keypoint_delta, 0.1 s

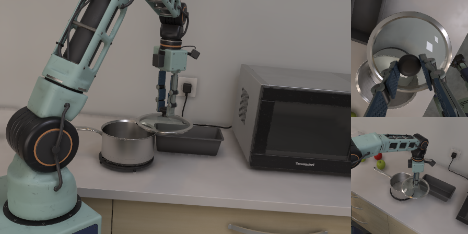R 1 335 1117, 1 100 0, 59 0 -81, 39. Camera 537, 3 31 95, 100 -9 0

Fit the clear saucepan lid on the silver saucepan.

R448505512504500491493500507
